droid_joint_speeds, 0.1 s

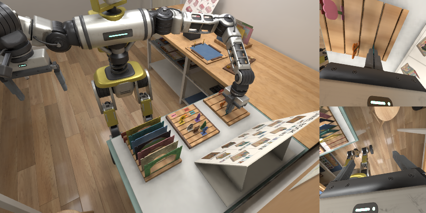R joints -6 119 29 126 -54 89 -135, 298 -286 340, 0 0 -100, 0 -100 0, 110. L joints 78 76 -99 92 86 -69 -66, 401 447 55, 0 0 -100, 99 13 0, 1. Torso joints 437. Base. Camera 795 -110 700, -62 27 -73, 38 92 2

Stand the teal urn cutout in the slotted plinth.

[0.01, -0.01, 0.00, 0.00, 0.00, 0.00, 0.00, 0.00, 0.11, 0.08, 0.09, 0.11, 0.02, -0.20, 0.01, 1.00, 0.000, 0.000, 0.000, 0.00]
